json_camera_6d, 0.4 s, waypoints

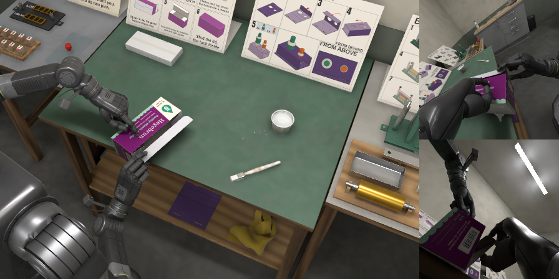R -193 61 1334, 57 -63 53, 3 -62 -78, 20, tips 15 22 124, 15 72 125, 6 43 73, -10 41 64, -21 39 58. L -275 -34 1366, 7 67 74, -97 -12 21, 0, tips 33 -78 94, 28 -108 122, 5 -40 64, -10 -38 58, -22 -37 55. Base. Camera 1976, 1 -59 -81
{"right": {"position": [-0.193, 0.061, 1.334], "rotation": [-0.822, -0.461, 0.334, 0.033, -0.625, -0.780], "gripper": 0.020, "thumb": [0.015, 0.022, 0.124], "index": [0.015, 0.072, 0.125], "middle": [0.006, 0.043, 0.073], "ring": [-0.010, 0.041, 0.064], "little": [-0.021, 0.039, 0.058]}, "left": {"position": [-0.275, -0.034, 1.366], "rotation": [-0.231, 0.732, -0.640, -0.970, -0.123, 0.210], "gripper": 0.000, "thumb": [0.033, -0.078, 0.094], "index": [0.028, -0.108, 0.122], "middle": [0.005, -0.040, 0.064], "ring": [-0.010, -0.038, 0.058], "little": [-0.022, -0.037, 0.055]}, "base": [0.000, 0.000, 0.000]}

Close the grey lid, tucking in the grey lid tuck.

{"right": {"position": [-0.194, 0.061, 1.335], "rotation": [-0.823, -0.451, 0.346, 0.020, -0.632, -0.775], "gripper": 0.015, "thumb": [0.016, 0.026, 0.124], "index": [0.015, 0.069, 0.125], "middle": [0.006, 0.043, 0.068], "ring": [-0.010, 0.041, 0.061], "little": [-0.020, 0.040, 0.055]}, "left": {"position": [-0.276, -0.032, 1.371], "rotation": [-0.228, 0.735, -0.639, -0.973, -0.139, 0.187], "gripper": 0.000, "thumb": [0.033, -0.078, 0.094], "index": [0.026, -0.101, 0.124], "middle": [0.005, -0.040, 0.064], "ring": [-0.010, -0.038, 0.058], "little": [-0.022, -0.038, 0.056]}, "base": [0.000, -0.001, 0.000]}
